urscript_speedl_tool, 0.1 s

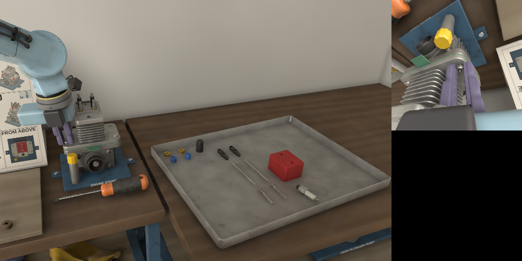R -269 403 689, 9 99 12, -99 10 -8, 9. Base. Camera 507, 1 48 88, 100 -3 0

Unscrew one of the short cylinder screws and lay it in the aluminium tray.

speedl(in_tool([-0.008, 0.005, 0.000, -0.03, -0.05, -1.67]), a=5)
rq_move(254)
set_base([0.000, 0.000, 0.00])
